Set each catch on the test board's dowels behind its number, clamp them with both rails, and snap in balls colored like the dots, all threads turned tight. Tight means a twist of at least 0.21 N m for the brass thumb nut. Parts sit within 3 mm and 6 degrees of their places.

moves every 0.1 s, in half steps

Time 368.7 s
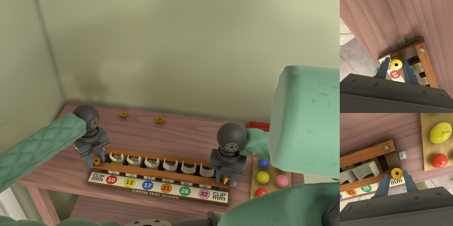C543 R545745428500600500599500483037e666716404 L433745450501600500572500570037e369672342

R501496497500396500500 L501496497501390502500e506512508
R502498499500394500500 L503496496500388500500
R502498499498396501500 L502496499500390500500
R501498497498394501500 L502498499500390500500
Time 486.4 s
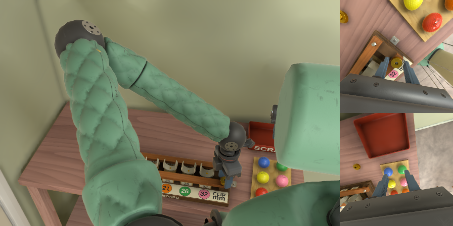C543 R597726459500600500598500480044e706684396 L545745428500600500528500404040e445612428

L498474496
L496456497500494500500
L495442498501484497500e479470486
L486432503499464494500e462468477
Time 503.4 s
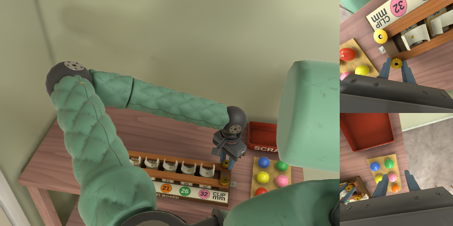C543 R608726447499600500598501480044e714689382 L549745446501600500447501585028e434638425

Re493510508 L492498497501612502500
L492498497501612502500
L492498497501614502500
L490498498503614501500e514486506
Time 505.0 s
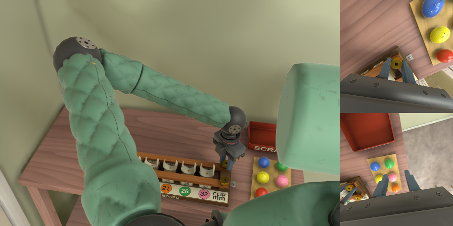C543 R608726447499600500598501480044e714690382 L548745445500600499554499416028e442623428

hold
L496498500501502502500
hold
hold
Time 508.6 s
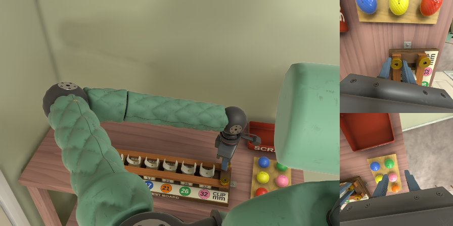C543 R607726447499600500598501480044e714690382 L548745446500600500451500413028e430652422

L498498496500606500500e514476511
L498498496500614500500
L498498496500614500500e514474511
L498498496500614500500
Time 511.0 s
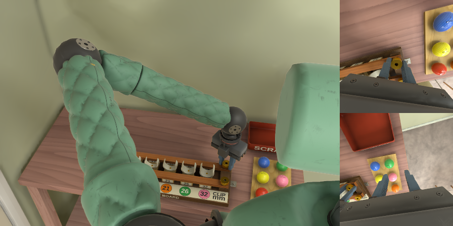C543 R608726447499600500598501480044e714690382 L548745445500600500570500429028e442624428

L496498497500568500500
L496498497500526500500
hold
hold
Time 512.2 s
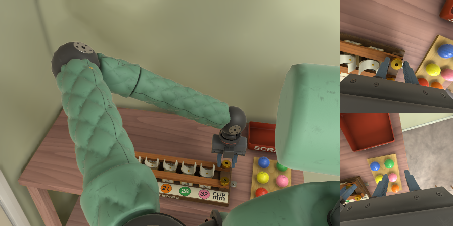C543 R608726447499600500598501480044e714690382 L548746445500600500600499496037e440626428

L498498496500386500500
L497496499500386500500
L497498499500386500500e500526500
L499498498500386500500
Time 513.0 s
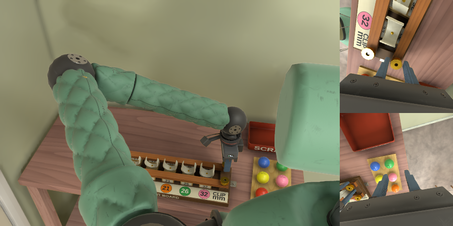C543 R608726447499600500598501480044e714690382 L548745446500600500493500600037e436634426

L498498496500388500500e496534497
L496496497500388500500e496526497
L499498498499388498500e496526497
L499500498499386498500
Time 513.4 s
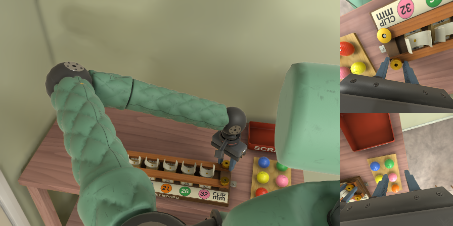C543 R607726447499600500598501480044e714690382 L548746445501600500422500562037e434639425

L499498498500388500500e496528497
L498496496500388500500
L498496496500388500500e496530496
L497496499500386500500
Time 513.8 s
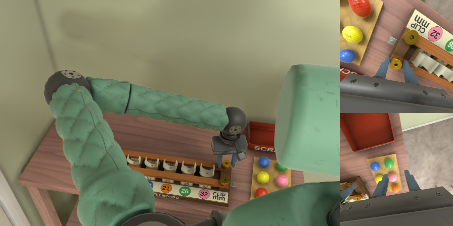C543 R608726447499600500598501480044e714690382 L548745446500600500401500484037e432644424

L497498499500384500500e497534495
L498500496500386500500
L498498496500390500500e497532495
L499498498500398500482
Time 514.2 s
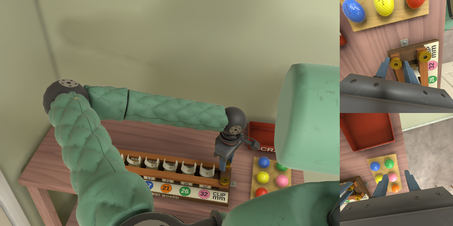C543 R607726447499600500598501480044e714690382 L548745446500600500446500416037e430651422

L499498498500436500500e502516499
L498498496502488499500
L498498496502544499500
L498498496500584500500e511484508
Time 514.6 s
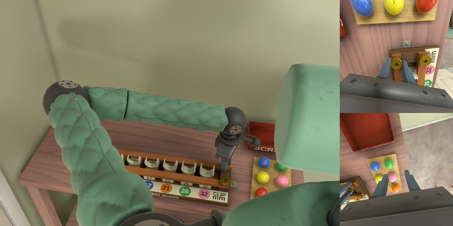C543 R608726447499600500598501480044e714690382 L548746446500600500443500418028e430651422

L498498496500606500500
L498498496500614500500e514474511
L498498496500614500500
L497498495500614500500e516478510
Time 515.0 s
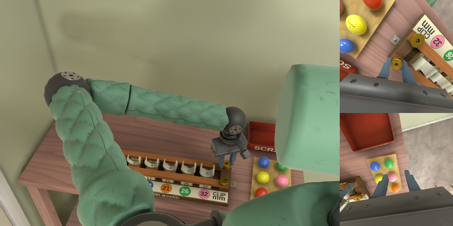C543 R608726447499600500598501480044e714690382 L548746446500600500403500475028e432646423

L497498495500616500500
L497498495500614500500e516478510
L496498496500614500500
L496498496500614500500e515480508
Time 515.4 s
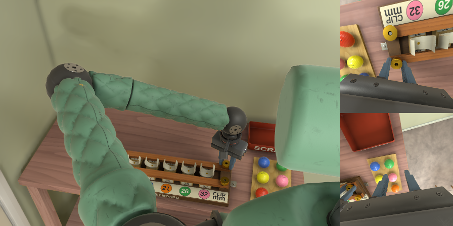C543 R608726447499600500598501480044e714690382 L548746446501600500424500564028e434640425

L496498496500612500500
L496498496500614500500e515482508
L496498496500614500500
L496498496501614502500e514484511
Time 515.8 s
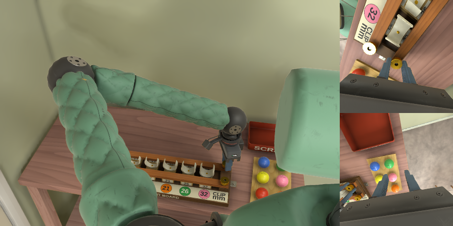C543 R608726447499600500598501480044e714691382 L549746446501600500496500600028e436635426

L496498496501616502500
L495498498500614500500e517486507
L495498498500614500500
L495498498502614499500e514484506
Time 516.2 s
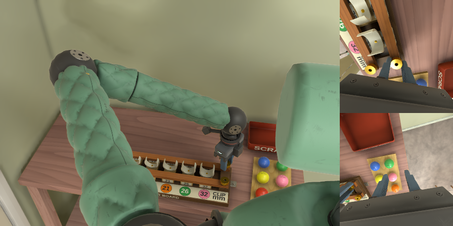C543 R608726447499600500598501480044e714690382 L548746445501600499572500570028e438631427

L495498498503614501500
L495498498503614501500
L496498497502616499500e519488506
L496498497500614500500
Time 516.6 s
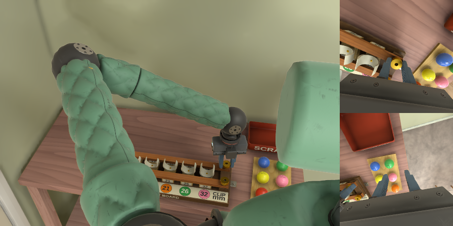C543 R607726447499600500598501480044e714689382 L548746445500600500600500493028e440627428

L497498499502616499500
L497498499502612499500e516492505
L497498499502614499500
L497498499502606499500e516492505
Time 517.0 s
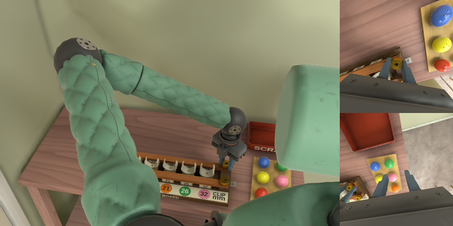C543 R607726447499600500598501480044e714690382 L548746445500600500562500421028e442624428

L497498499500568500500
L496498497500524500500
hold
hold
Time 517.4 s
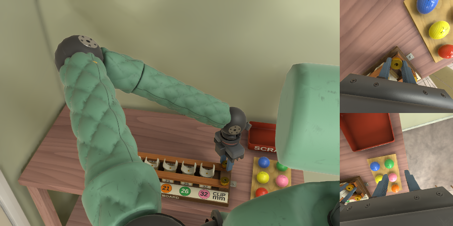C543 R608726447499600500598501480044e714690382 L548746445500600500545500411028e443622428

L497498499500496500510
L499498498500486500509
L499498498500450500500
L499498498500414500500
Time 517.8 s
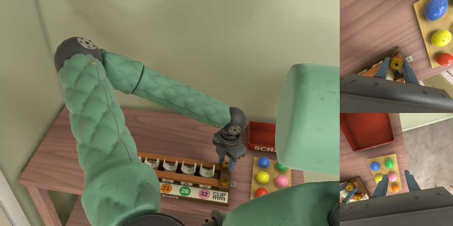C543 R607726447499600500598501480044e714690382 L548746446500600500566500424037e442623428

L496498497500396500500e496520500
L498496496500390500500
L499496498500388500500e496520500
L498498496500388500500
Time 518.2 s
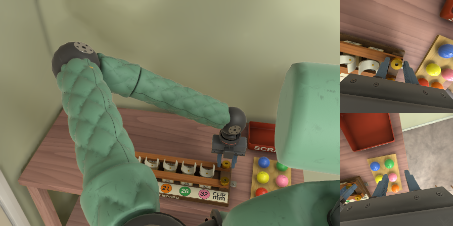C543 R608726447499600500598501480044e714690382 L548746446501600500600499496037e440626428

L498498496500386500500e500524500
L498498496500386500500
L498496501500388500500e496524500
L498496501500386500500
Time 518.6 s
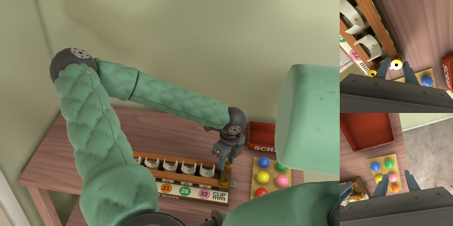C543 R608726447499600500598501480044e714690382 L548746446500600500577500564037e438630427

L498500496500388500500e496528502
L499502494500388500500
L499496498500388500500e497522499
L497496499500388500500
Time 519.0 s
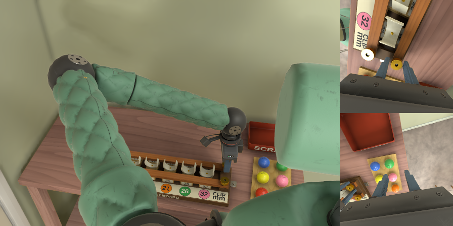C543 R607726447499600500598501480044e714690382 L548746446500600500494500600037e436634426

L499496498500386500500e496528497
Re492502506 L498498496499386498500e496528497
L498498496499386498500
L498500496500388500500
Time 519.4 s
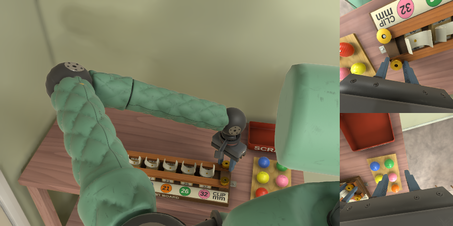C543 R607726447499600500598501480044e714690382 L548746445501600500421500562037e434639425

L499494498500386500500e496526497
L499498498500388500500
L497498499500388500500e496530496
L497498499500388500500
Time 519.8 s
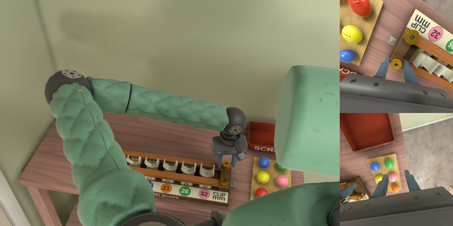C543 R608726447499600500598501480044e714690382 L548746446500600500401500484037e432644424

L498498496500386500500e497534495
L498500496500386500500e497534495
L499496498500386500500e497532495
L499498498499396498482
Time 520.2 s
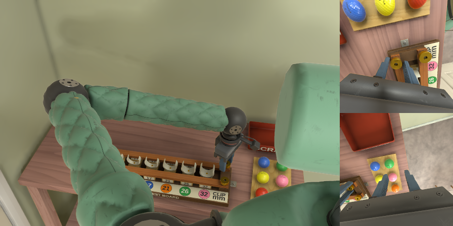C543 R607726447499600500598501480044e714690382 L548746446500600500446500416037e430650422

L498498496500438500500e499516498
L498498496500488500500
L499496498502544499500
L500496496502586499500e511482508
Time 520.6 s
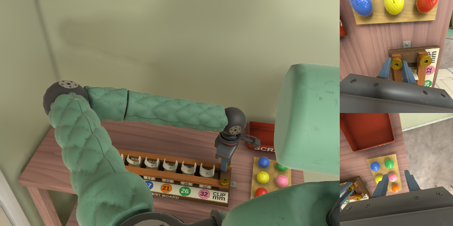C543 R608726447499600500598501480044e714690382 L548746446500600500443500418029e430651422

L498496496500606500500
L498496496500614500500e514474511
L498496496500616500500
L497496495500618500500e513478509
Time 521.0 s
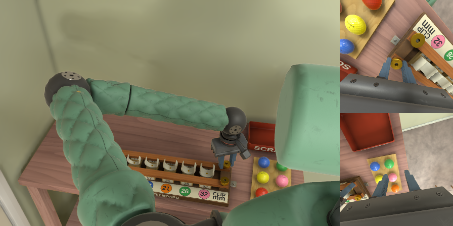C543 R608726447499600500598501480044e714690382 L548746446500600500403500476029e432646424

L497496495500614500500
L497496495500612500500e513476509
L497496495502614499500
L496496496500616500500e515480508
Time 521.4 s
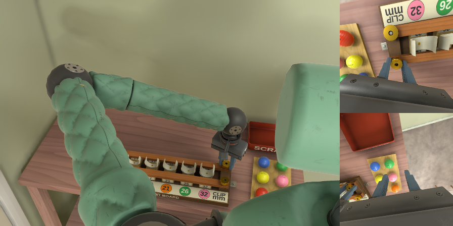C543 R608726447499600500598501480044e714690382 L549746446501600500423500564029e434640425

L496496496500616500500
L496496496500614500500e515480508
L496496496500616500500
L494496496501616502500e518478509
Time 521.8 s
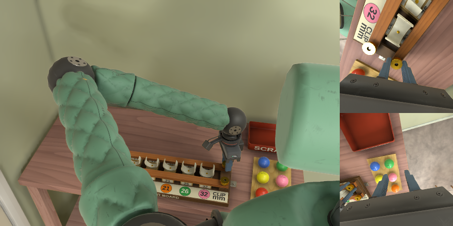C543 R608726447499600500598501480044e714690382 L549746446501600500495500600029e436636426

L494496496501616502500
L494496496501618502500e517484507
L495496498503616501500e517484507
L495496498503612501500
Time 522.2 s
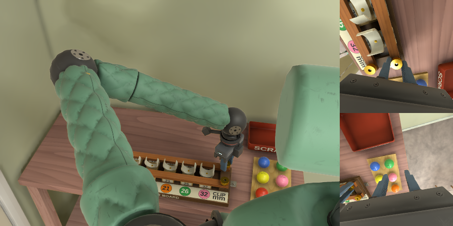C543 R608726447499600500598501480044e714690382 L549746445501600500571500570029e438631427

L495496498503616501500e514484506
L495496498502616499500
L496496500500616500500e514482506
L496496500502614499500
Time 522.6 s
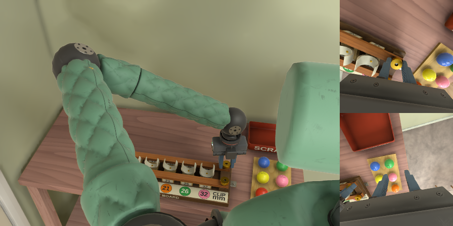C543 R607726447499600500598501480044e714690382 L548746445500600499600500494029e440627428

L497496499502614499500
L497496499502616499500e513490505
L497496499502616499500
L497496499502606499500e511490504
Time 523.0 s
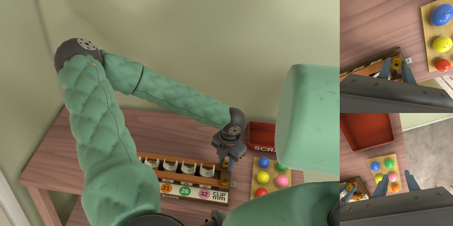C543 R607726447499600500598501480044e714690382 L548746445500600500563500422029e442624428

L497496499500566500500
L497496499500526500500
hold
hold
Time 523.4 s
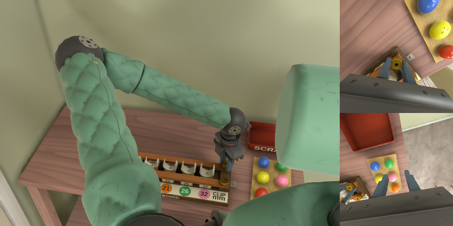C543 R608726447499600500598501480044e714690382 L548746445500600500545500411029e443622428

L499496498502496499510
L499496498500486500508
L499496498500452500500
L499496498500416500500e498516501
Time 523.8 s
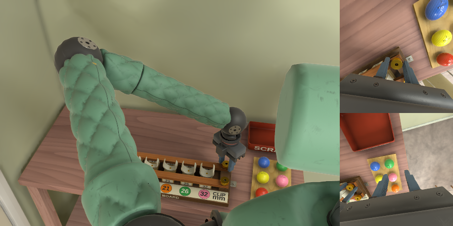C543 R607726447499600500598501480044e714690382 L548746446500600500559500419037e442623428

L498498496500396500500
L498496496500388500500e496522500
L496498497500386500500
L499498498500386500500e496522500
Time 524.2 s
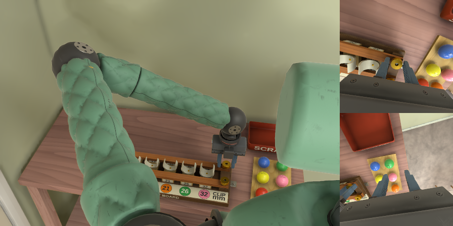C543 R608726447499600500598501480044e714690382 L548746445500600500600500497037e440626428

L498500496500388500500
L499496498500388500500e500522500
L497496499500386500500
L499496498500388500500
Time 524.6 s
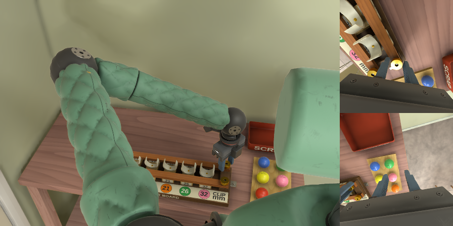C543 R608726447499600500598501480044e714691382 L548746446500600500570500572037e439630427

L499496498500386500500e496528500
L498500496500388500500e498522501
L496498497500386500500
L498502496500386500500e495530498
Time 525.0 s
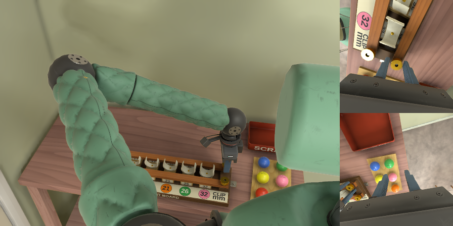C543 R607726447499600500598501480044e714690382 L548746445500600500504500600037e436634426

L499496498500386500500
L499496498500386500500e496530497
L497496499499388498500
L498498496499390498500e498530496
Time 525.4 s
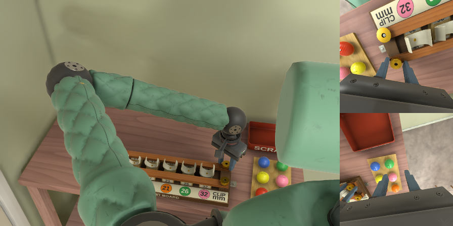C543 R608726447499600500598501480044e714689382 L548746446500600500429500570037e434639425

L497500495500386500500
L499496498500388500500e499526498
L499500498500386500500
L499496498500388500500e496530496
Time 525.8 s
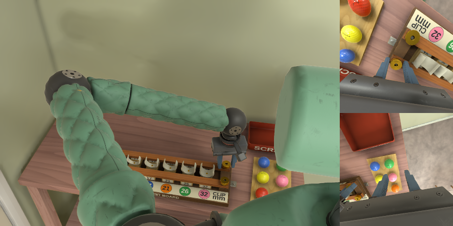C543 R608726447499600500598501480044e714690382 L548746446500600500401500483037e433644424

L499496498500388500500
L498498496500386500500e495534494
L498498496500386500500e497532495
L499498498500394500482
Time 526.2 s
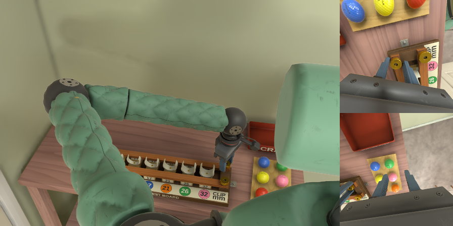C543 R607726447499600500598501480044e714690382 L548746445500600500438500422037e431650422

L499498498500436500500
L498500496500488500500
L498496496502544499500e507490505
L498496496502586499500e512476510
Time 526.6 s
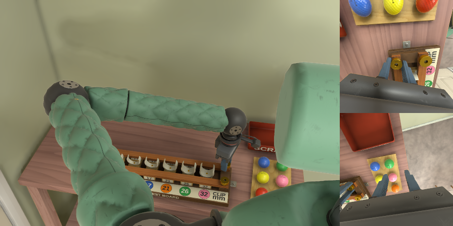C543 R608726447499600500598501480044e714690382 L548746446500600500449500414029e430652422

L498496496500604500500
L498496496500612500500e512474510
L498496496500614500500
L498496496500616500500e513478509
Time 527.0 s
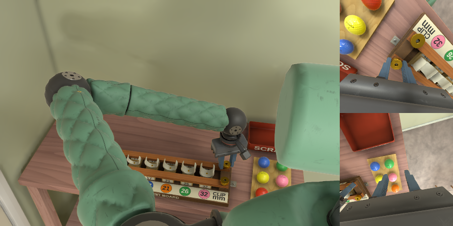C543 R608726447499600500598501480044e714690382 L548746446500600500401500485029e432646424

L496496497500614500500e513476509
L496496497500616500500
L496496497500614500500e512482507
L496496497500612500500e515480508
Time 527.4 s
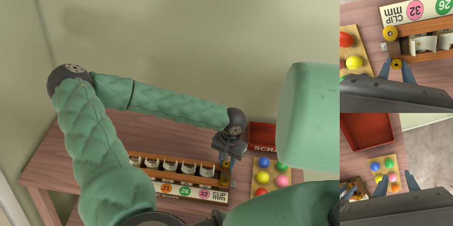C543 R608726447499600500598501480044e714690382 L548746446500600500417500556029e434640425

L496496497500614500500e515480508
L496496497500616500500e515482508
L496496497500612500500e515480508
L496496497500612500500
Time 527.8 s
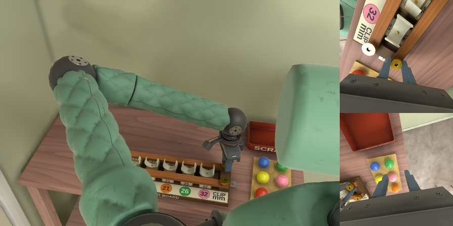C543 R608726447499600500598501480044e714690382 L548746446500600500497500600029e437635426

L496496497500614500500e514484506
L496496497500612500500
L496496497500616500500e514486506
L496496497500614500500e514482506
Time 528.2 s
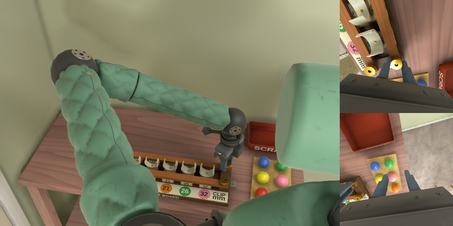C543 R608726447499600500598501480044e714690382 L548747445500600500572500569029e438631427

L496496497500612500500
L496496497500614500500e512484505
L496496497502614499500
L496496497502614499500e516488505
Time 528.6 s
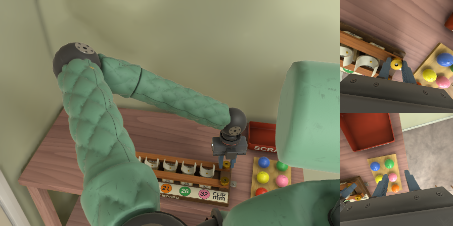C543 R608726447499600500598501480044e714689382 L548747445500600500600500493029e441627428

L496496497500612500500
L496494497500614500500e513490505
L497494499500614500500
L497496499502608499500e516492505
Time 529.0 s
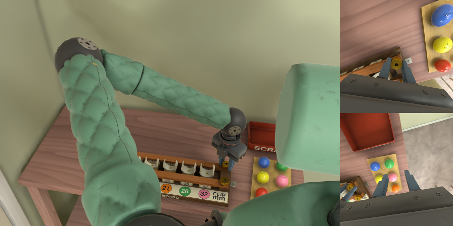C543 R608726447499600500598501480044e714690382 L548747445500600500570500429028e442623428

L497496499502570499500
hold
L499496498500506500500
hold
hold
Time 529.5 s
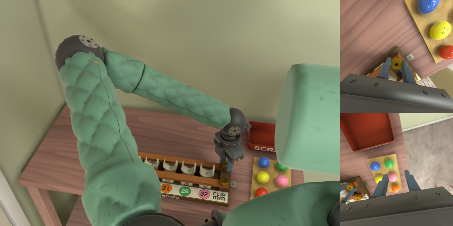C543 R607726447499600500598501480044e714690382 L548746445500600500546500411029e443622429

L499496498500498500510
L499496498500488500508
L499496498500454500500
L496498497500420500500e496520500
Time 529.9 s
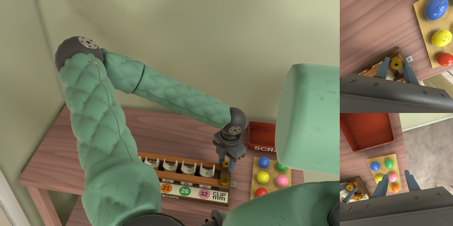C543 R608726447499600500598501480044e714690382 L548746446500600500565500424037e443623428

L496498497500404500500
L498498496500398500500e498520501
L498498496500394500500
L499496498500394500500e496520500
